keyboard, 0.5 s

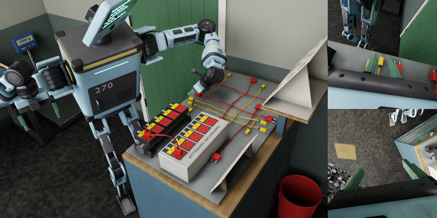R -536 626 822, 0 100 0, 85 0 52, 110. L 58 871 1283, -55 72 43, 61 0 79, 30. Base. Camera 936, -7 60 80, 99 11 0

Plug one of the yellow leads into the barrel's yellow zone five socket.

L> d1 f35 w1 k1 e1 l1
